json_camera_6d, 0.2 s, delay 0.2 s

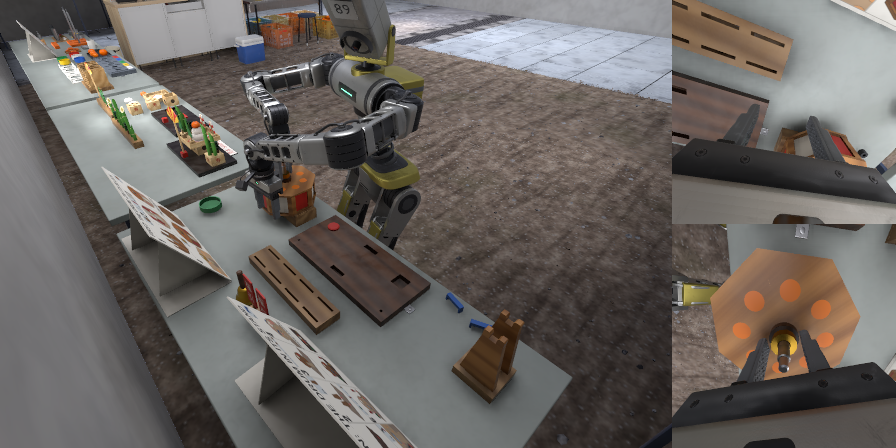R -178 -176 1250, 2 78 63, -50 55 -66, 44. L -203 -44 1088, 1 77 64, -71 -44 55, 66. Base. Camera 800, -1 -78 -63
{"right": {"position": [-0.178, -0.176, 1.250], "rotation": [0.865, 0.302, -0.401, -0.502, 0.555, -0.664], "gripper": 0.044}, "left": {"position": [-0.203, -0.044, 1.088], "rotation": [-0.702, 0.459, -0.545, -0.712, -0.439, 0.548], "gripper": 0.066}, "base": [0.000, 0.000, 0.000]}

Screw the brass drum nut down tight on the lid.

{"right": {"position": [-0.178, -0.176, 1.250], "rotation": [0.813, 0.354, -0.463, -0.582, 0.523, -0.622], "gripper": 0.044}, "left": {"position": [-0.203, -0.044, 1.088], "rotation": [-0.702, 0.458, -0.545, -0.712, -0.439, 0.548], "gripper": 0.066}, "base": [0.000, 0.000, 0.000]}
